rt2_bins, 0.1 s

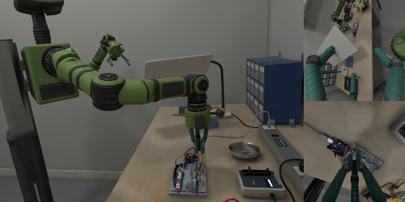R 389 -554 74, 0 0 -100, 38 -92 0, 11. L 421 37 377, -11 -85 -52, -89 32 -34, 102. Camera -98 -1060 432, 51 82 -24, 83 -55 -10

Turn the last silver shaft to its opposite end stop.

0 128 128 124 128 128 128 228 128 128 128 128 128 128 0
